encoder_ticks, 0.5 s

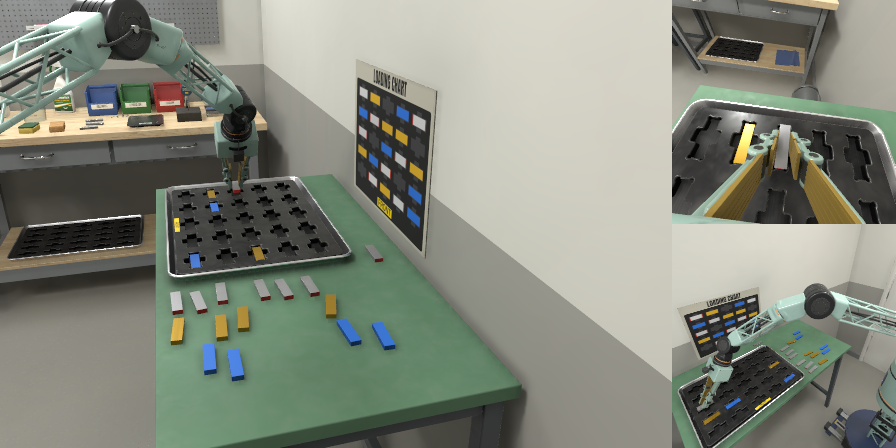R joints -49 67 57 42 35 -71, 709 969 58, 0 58 -82, 100 0 0, 21. Torso joints 227. Base. Camera 535 -812 651, 26 88 -39, 96 -28 0
1493,2814,2699,2521,2445,1234,21,227,0,0,2048

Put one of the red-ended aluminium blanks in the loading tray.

1493,2828,2698,2533,2435,1220,10,227,0,0,2048
